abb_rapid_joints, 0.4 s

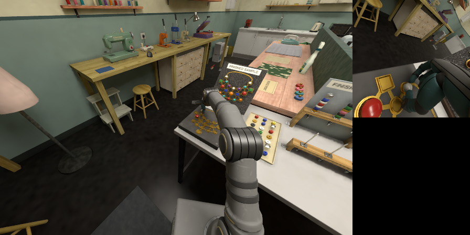R joints -11 34 -4 69 -6 40 13, 656 86 38, 0 0 -100, 100 -2 0, 8, tips 11 24 89, 16 52 91, 6 38 53. Torso joints 407. Base. Head 8 42. Camera 39 171 528, 73 10 -68, 14 -99 0
MoveAbsJ [-11.1,33.7,-3.7,69.2,-5.7,40.1,12.9], vmax, fine, tool0;
g_MoveTo 8.4;
Set_thumb [10.8,23.7,89.0];
Set_index [16.2,51.8,91.5];
Set_middle [5.6,37.7,52.9];
Set_torso [406.7];
Set_base [0.0,0.0,0.0];
Set_head [8.0,41.9];

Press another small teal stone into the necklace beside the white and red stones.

MoveAbsJ [-9.9,28.3,-3.6,69.1,-5.1,45.2,11.5], vmax, fine, tool0;
g_MoveTo 14.0;
Set_thumb [13.2,20.9,90.4];
Set_index [14.7,57.8,91.5];
Set_middle [5.6,36.5,60.2];
Set_base [0.0,0.1,0.0];
